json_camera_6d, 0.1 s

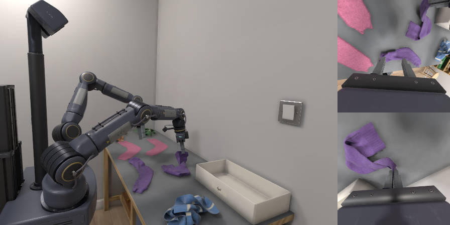R 85 227 1137, 16 97 17, 9 -19 98, 3. L -162 147 1174, 19 96 -23, 48 -29 -83, 46. Base. Camera 1231, 4 -99 -14
{"right": {"position": [0.085, 0.227, 1.137], "rotation": [-0.983, 0.142, 0.120, 0.092, -0.187, 0.978], "gripper": 0.003}, "left": {"position": [-0.162, 0.147, 1.174], "rotation": [0.855, -0.046, 0.516, 0.483, -0.291, -0.826], "gripper": 0.046}, "base": [0.000, 0.000, 0.000]}

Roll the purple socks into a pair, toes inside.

{"right": {"position": [0.091, 0.210, 1.127], "rotation": [-0.960, 0.103, 0.259, 0.232, -0.219, 0.948], "gripper": 0.000}, "left": {"position": [-0.160, 0.148, 1.175], "rotation": [0.855, -0.044, 0.517, 0.485, -0.284, -0.827], "gripper": 0.046}, "base": [0.000, 0.000, 0.000]}
